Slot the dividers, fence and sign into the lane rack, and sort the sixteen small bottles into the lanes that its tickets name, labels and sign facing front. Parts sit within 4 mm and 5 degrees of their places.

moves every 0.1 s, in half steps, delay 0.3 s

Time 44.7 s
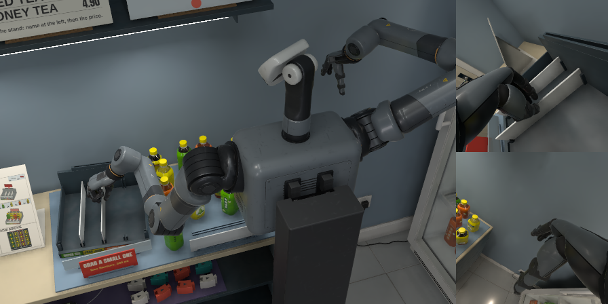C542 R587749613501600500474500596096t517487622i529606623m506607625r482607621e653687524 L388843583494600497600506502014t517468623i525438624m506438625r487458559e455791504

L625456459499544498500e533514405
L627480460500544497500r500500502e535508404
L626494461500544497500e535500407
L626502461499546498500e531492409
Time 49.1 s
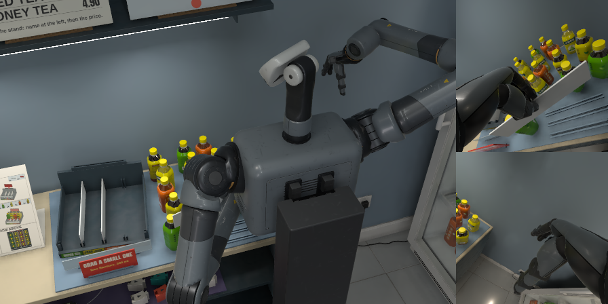C542 R587748612501600500474500596096t517487622i529606623m506607625r482607621e653687524 L480819554498600505550505413000t517461623i524446624m506446624r487458557e473785443

L378496544501446502500e498534592
L378502544501446502500e486526597
L378512544500446503500e484518596
L378528544500446503500e481510593
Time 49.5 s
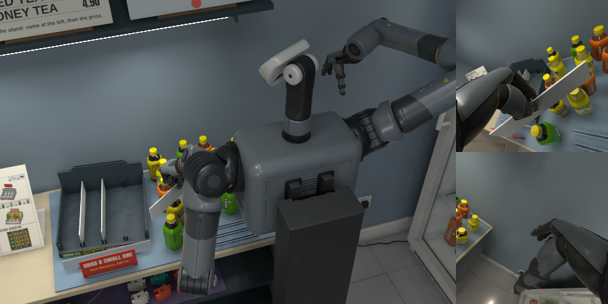C542 R587749612501600500474500596096t517487622i529606623m506607625r482607621e653687524 L451812564497600503582504443000t517461623i524446624m506446624r487458557e476796465

L376556545501446502500e476504587
L379580545501446502500e475498583
L390592539500452503500
L405588532501458504500
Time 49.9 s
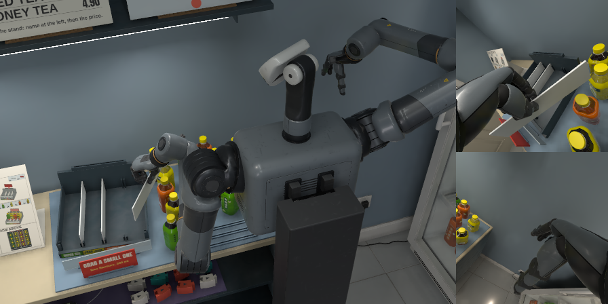C542 R587748612501600500474500596096t517487622i529606623m506607625r482607621e653687524 L428816572496600501596504474000t517461623i524446624m506446624r487458557e474799481

L434568521503472503500
L466542512501484502500
L487518503
L497504500
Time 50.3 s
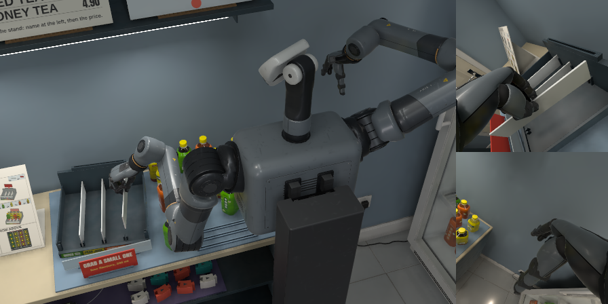C542 R587749612501600500474500596096t517487622i529606623m506607625r482607621e653687524 L406835579495600499600505507000t517461623i524446624m506446624r487458557e468797498

L500500500501500502500
hold
L498502501
L495508507500502500500
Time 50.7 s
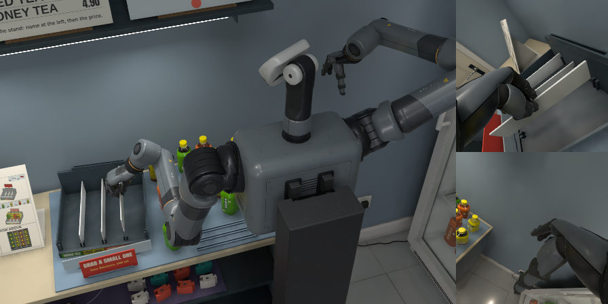C542 R587748612501600500474500596096t517487622i529606623m506607625r482607621e653687524 L403839580495600499599505512000t517461623i524446624m506446624r487458557e467796502

L493512514498502501500
L495512512498502501500
L496508508
hold
